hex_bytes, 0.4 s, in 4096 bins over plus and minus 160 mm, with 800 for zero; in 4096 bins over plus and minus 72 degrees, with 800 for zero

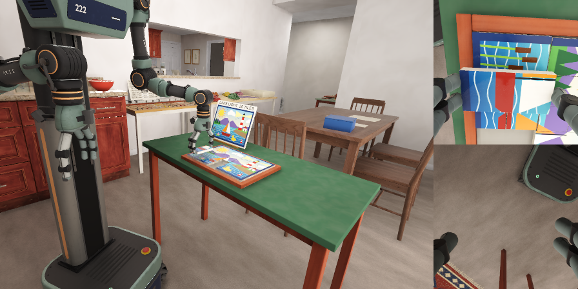R -331 237 514, 0 100 0, -12 0 99, 103, tips 0 -61 146, 12 60 146, -12 60 146. L -52 356 1006, 0 100 0, 72 0 70, 93, tips 0 56 146, 12 -53 147, -12 -53 147. Base. Camera 422, 2 32 95, 100 -5 0

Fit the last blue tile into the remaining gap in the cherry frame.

8007F98038008008002E680080080080080080080080080035E74589D7FC8017F9617800800800800800800800800800800800800
